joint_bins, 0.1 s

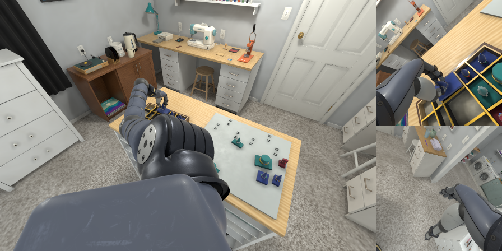R joints 103 39 -74 116 -107 98 -106, 496 -113 1293, 0 0 -100, 100 0 0, 96, tips 15 -12 123, 21 106 124, 4 106 125, -13 107 122, -28 104 102. L joints -36 45 84 49 67 -64 -49, 46 842 941, 0 1 -100, -74 -67 -1, 9, tips 15 -35 124, 24 -60 125, 6 -57 125, -10 -43 56, -22 -42 51. Torso joints 829. Base. Head 79 46. Camera 65 80 1541, 13 68 -72, 98 -19 0

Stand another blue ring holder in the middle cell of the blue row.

128 128 128 128 128 128 128 255 128 128 128 128 128 128 128 128 128 128 128 128 128 128 128 129 128 127 128 126 130 132 0 128 128 128 128 128 128 128 128 128 128 128 128 128 128 128 128 128 128 128 128 128
